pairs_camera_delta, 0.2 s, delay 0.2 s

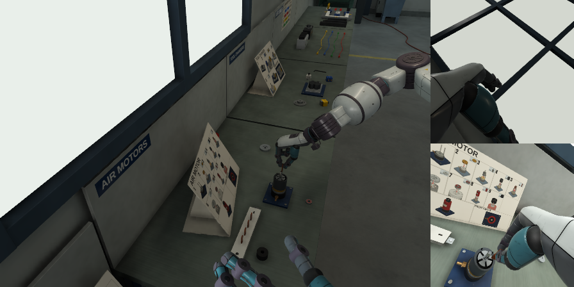R 289 86 1312, -7 81 58, -85 -35 39, 0, tips 22 48 153, 25 67 155, 9 56 79. L 74 167 460, -51 -62 60, 76 0 65, 119, tips 21 13 152, 30 -130 154, 6 -130 154. Base. Camera 1003, -2 -82 -58

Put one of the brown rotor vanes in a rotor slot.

R: position x=-4 y=+6 z=+2 rotation rx=+1.0 ry=+0.1 rz=-0.2 grip=+1 thumb thumb_x=+2 thumb_y=+8 thumb_z=-2 index index_x=+2 index_y=-9 index_z=-3 middle middle_x=+0 middle_y=+0 middle_z=+0 | L: position x=+0 y=+0 z=+0 | base forward=+0 left=+0 turn_left=+0.0
